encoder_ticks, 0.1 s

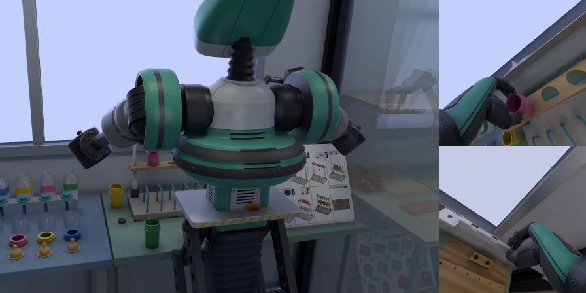R joints 39 51 -12 97 46 -77 15, 577 -384 339, 16 -1 -99, 99 -4 16, 3, tips 16 37 124, 24 55 125, 7 56 124, -10 43 56, -22 41 51. L joints 52 29 -52 95 28 -80 47, 570 105 212, 1 0 -100, -100 0 -1, 38, tips 15 -19 124, 24 -73 125, 6 -72 125, -11 -43 56, -22 -42 51. Torso joints 356. Base. Camera -945 391 724, 89 -33 -31, -32 -94 6
2494,2627,1906,3148,2567,1178,2219,3,16,37,124,24,55,125,7,56,124,-10,43,56,-22,41,51,2635,2383,1459,3127,2369,1140,2583,38,15,-19,124,24,-73,125,6,-72,125,-11,-43,56,-22,-42,51,356,0,0,2048

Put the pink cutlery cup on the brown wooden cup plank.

2494,2628,1906,3149,2567,1177,2219,0,18,57,116,22,45,121,5,48,120,-10,43,56,-21,41,51,2625,2384,1455,3124,2361,1151,2586,24,16,-41,119,22,-61,123,5,-62,122,-11,-44,55,-22,-42,51,356,0,0,2048
